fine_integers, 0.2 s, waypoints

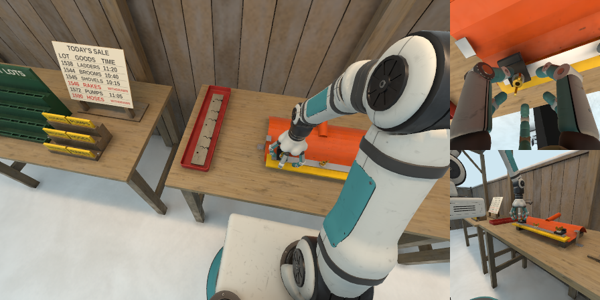R 470 39 112, 0 0 -100, -96 -27 0, 72, tips 0 -44 146, 41 -13 147, 26 36 147, -26 35 146, -42 -13 146. Base. Camera 10 201 833, 52 10 -85, 20 -98 0
46954,3932,11166,-25059,18941,8,7206,0,-4395,14647,4150,-1317,14673,2611,3582,14665,-2583,3540,14643,-4220,-1346,14643,0,0,0

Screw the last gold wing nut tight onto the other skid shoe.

46687,3850,11108,-25066,18945,18,7271,0,-4388,14651,4165,-1310,14667,2618,3592,14659,-2574,3539,14642,-4241,-1365,14644,8,-10,-2
